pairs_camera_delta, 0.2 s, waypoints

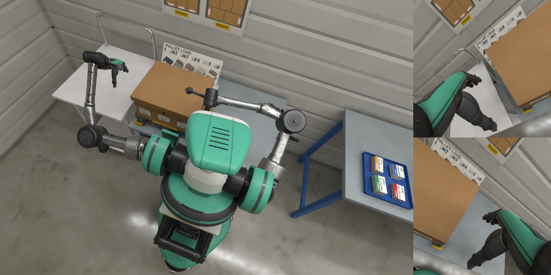R 17 -140 1071, -12 53 84, 37 -76 53, 96, tips 15 -12 123, 21 106 124, 4 106 125, -13 107 122, -28 105 102. L -445 -309 1109, -11 52 85, -29 80 -52, 96, tips 15 12 123, 21 -106 124, 4 -106 125, -13 -106 122, -28 -104 102. Base. Camera 1160, 11 -51 -85

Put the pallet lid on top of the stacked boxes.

R: position x=+0 y=+0 z=-3 rotation rx=-0.2 ry=+0.1 rz=+0.0 thumb thumb_x=+0 thumb_y=+1 thumb_z=+0 index index_x=+0 index_y=+0 index_z=+0 middle middle_x=+0 middle_y=+0 middle_z=+0 ring ring_x=+0 ring_y=+0 ring_z=+0 little little_x=+0 little_y=+0 little_z=+0 | L: position x=+0 y=+0 z=-2 rotation rx=-0.2 ry=-0.1 rz=+0.1 thumb thumb_x=+0 thumb_y=+0 thumb_z=+0 index index_x=+0 index_y=+0 index_z=+0 middle middle_x=+0 middle_y=+0 middle_z=+0 ring ring_x=+0 ring_y=+1 ring_z=+0 little little_x=+0 little_y=+1 little_z=+1 | base forward=+0 left=+0 turn_left=+0.0
